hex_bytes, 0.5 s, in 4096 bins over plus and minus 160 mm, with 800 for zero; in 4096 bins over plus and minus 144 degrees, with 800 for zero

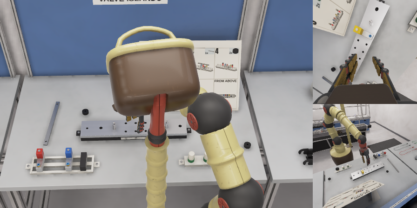R -65 1268 1139, -7 98 21, 49 22 -84, 53. Base. Camera 1386, 1 72 70, 100 -1 0

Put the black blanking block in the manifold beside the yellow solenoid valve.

12489A7D384384B632B20800800800
